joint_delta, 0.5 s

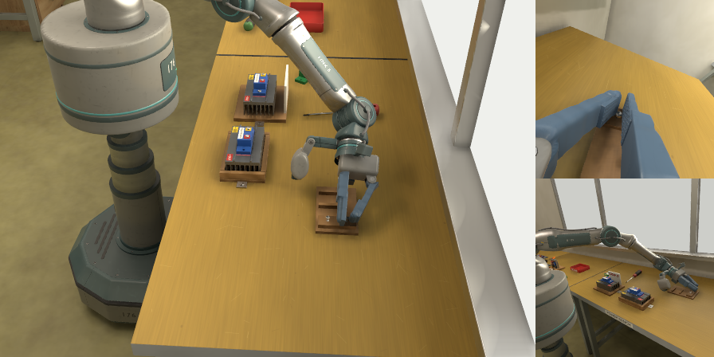R joints 27 87 46 -85 56 -59, 649 -549 816, -6 -90 -43, -100 2 9, 8. Torso joints 243. Base. Camera 580 -1503 1666, -8 78 -62, 100 9 -1

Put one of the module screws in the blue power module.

R500475530500497504499 B500500500
